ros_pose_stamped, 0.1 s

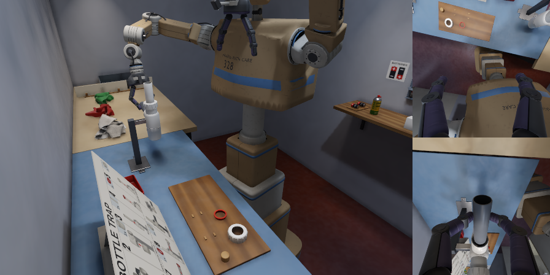R 375 -329 195, 6 26 -96, -97 24 0, 24, tips 0 -20 145, 0 21 146. L 254 125 472, 0 0 -100, 0 -100 0, 126, tips 0 75 146, 0 -74 147. Base. Camera 840 706 592, -55 -70 -46, -77 63 -3
right_pose: {position: {x: 0.3746, y: -0.3294, z: 0.1954}, orientation: {x: -0.610, y: 0.781, z: 0.085, w: 0.106}}
right_gripper: {position: 0.0239}
right_thumb: {thumb_x: 0.0000, thumb_y: -0.0200, thumb_z: 0.1450}
right_index: {index_x: 0.0000, index_y: 0.0205, index_z: 0.1459}
left_pose: {position: {x: 0.2538, y: 0.1254, z: 0.4717}, orientation: {x: -1.000, y: 0.000, z: 0.001, w: 0.000}}
left_gripper: {position: 0.1261}
left_thumb: {thumb_x: 0.0000, thumb_y: 0.0745, thumb_z: 0.1460}
left_index: {index_x: 0.0000, index_y: -0.0740, index_z: 0.1466}
base: {forward: 0.0000, left: 0.0000, turn_left: 0.000}

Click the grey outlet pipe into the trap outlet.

right_pose: {position: {x: 0.3761, y: -0.3228, z: 0.1958}, orientation: {x: -0.610, y: 0.781, z: 0.085, w: 0.107}}
right_gripper: {position: 0.0094}
right_thumb: {thumb_x: 0.0000, thumb_y: 0.0141, thumb_z: 0.1259}
right_index: {index_x: 0.0000, index_y: -0.0293, index_z: 0.1109}
left_pose: {position: {x: 0.2540, y: 0.1255, z: 0.4715}, orientation: {x: -1.000, y: 0.000, z: 0.002, w: 0.000}}
base: {forward: -0.0001, left: -0.0002, turn_left: 0.000}
